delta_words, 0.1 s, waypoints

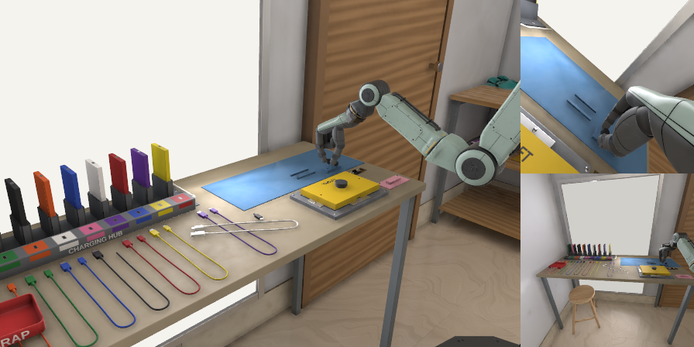R 226 536 1377, 0 100 0, -74 -1 67, 3, tips 19 39 148, 22 70 150, 8 52 80, -13 49 71. Base. Camera 1388, 1 39 92, 100 -1 0

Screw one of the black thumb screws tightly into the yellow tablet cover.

R left 19 up 23 near 86 ccw 1 close 3t503512496i502488496m500501497r500501497 B500500499
